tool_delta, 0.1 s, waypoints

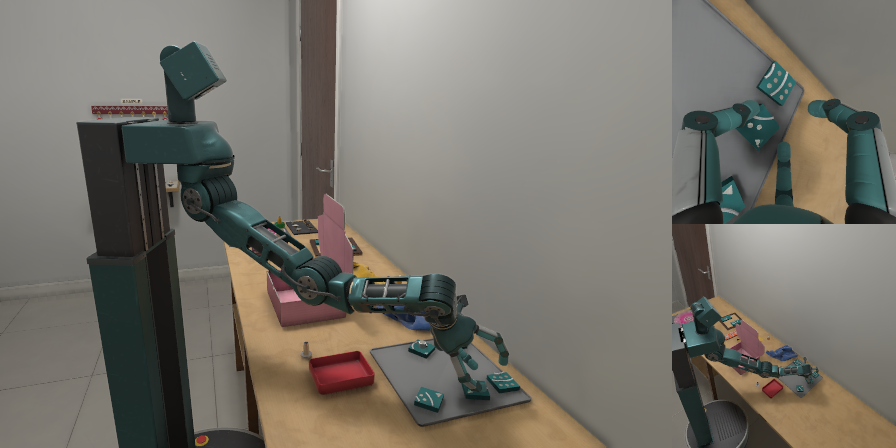R 326 558 782, 65 76 -6, 29 -33 -90, 66, tips 0 -42 152, 35 20 152, -35 20 152. Base. Camera 1420, 0 29 96, 100 -2 0

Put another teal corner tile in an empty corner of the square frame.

R492497509500500501499t500500500i500500500m500500500 B500500500
